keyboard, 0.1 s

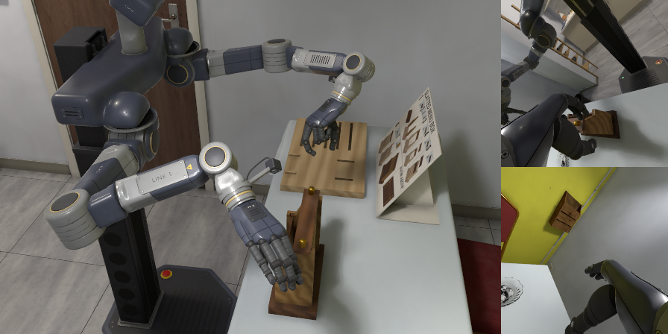R 31 708 662, 21 91 -36, 47 -42 -78, 96, tips 15 -12 123, 21 106 124, 4 106 125, -13 107 122, -28 104 102. L 172 777 1174, 8 97 -24, 95 0 32, 44, tips 15 -17 124, 23 -77 125, 6 -76 126, -10 -40 66, -22 -39 59. Base. Camera 1084, -2 58 81, 100 3 0

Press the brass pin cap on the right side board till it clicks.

esc
